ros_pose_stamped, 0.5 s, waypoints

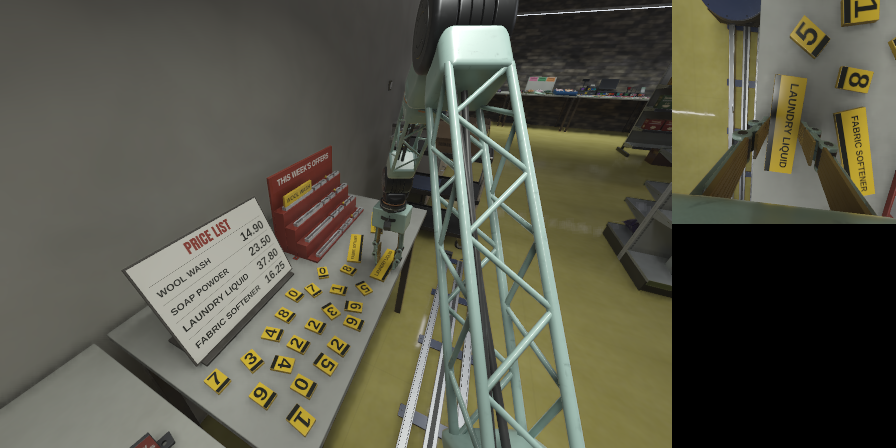R 717 -319 26, 0 -1 -100, 80 60 0, 57. Base. Head -23 32. Camera 62 175 689, 78 -33 -53, -39 -92 0
pose: {position: {x: 0.7174, y: -0.3191, z: 0.0263}, orientation: {x: 0.446, y: 0.895, z: -0.003, w: 0.001}}
gripper: {position: 0.0574}
base: {forward: 0.0000, left: 0.0000, turn_left: 0.000}
head: {pan: -0.403, tilt: 0.557}

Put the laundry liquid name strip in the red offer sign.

pose: {position: {x: 0.7173, y: -0.3191, z: 0.0336}, orientation: {x: 0.455, y: 0.890, z: -0.003, w: 0.001}}
gripper: {position: 0.0571}
base: {forward: 0.0002, left: -0.0002, turn_left: 0.000}
